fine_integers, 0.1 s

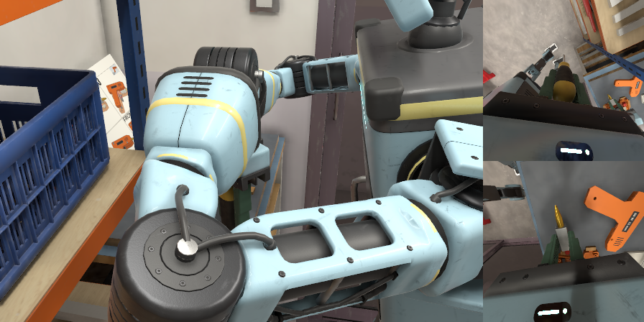R 377 -213 966, -1 1 -100, 99 11 -1, 19. L 288 146 1154, -3 1 -100, 72 -70 -3, 29. Base. Camera 185 719 1571, 14 -86 -49, -99 -16 0
37690,-21301,96587,-20921,-23289,39,1898,28789,14593,115397,-28716,-12130,432,2924,0,0,0

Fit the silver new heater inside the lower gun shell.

38220,-23151,96787,-24084,-20077,124,1120,28798,14582,115407,-28711,-12130,434,8,-10,-25,-1
